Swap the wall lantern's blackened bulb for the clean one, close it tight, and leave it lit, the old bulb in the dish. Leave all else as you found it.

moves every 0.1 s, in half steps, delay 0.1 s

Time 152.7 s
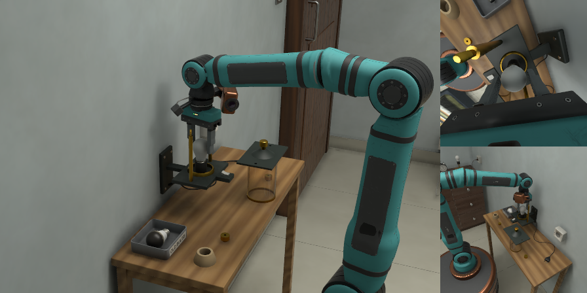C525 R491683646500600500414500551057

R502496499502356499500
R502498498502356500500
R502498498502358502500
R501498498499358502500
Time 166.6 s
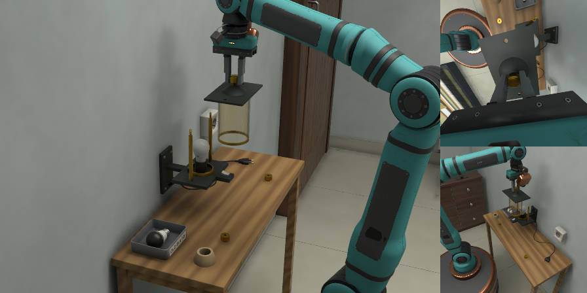C525 R512630645501600500407500537025

R390486500
R406504507
R430516508
R461534505
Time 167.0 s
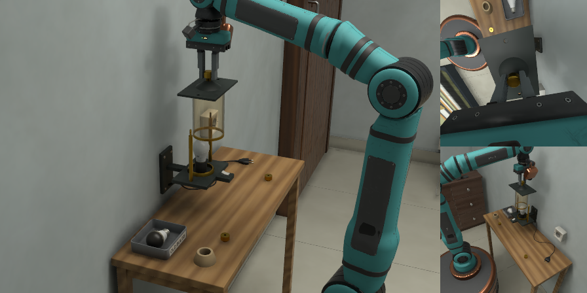C525 R494629645500600500407501537025

R486552501
R497576499
R502588499
R502582499
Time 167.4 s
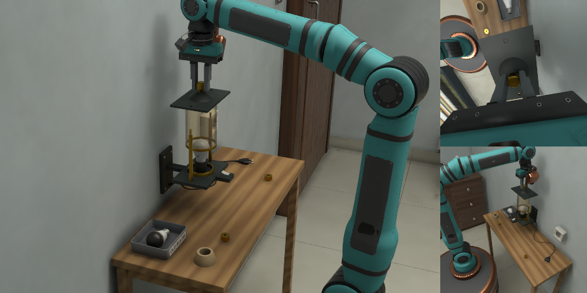C525 R491639646500600500407500537025

R502564499
R503534497
R503512497
hold
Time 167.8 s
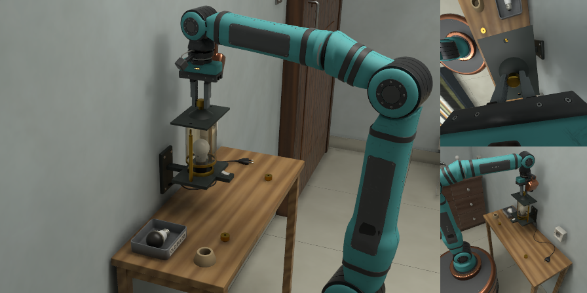C525 R491650646500600500407500537025

hold
R501500497
R500506496
R500508496
R501508497
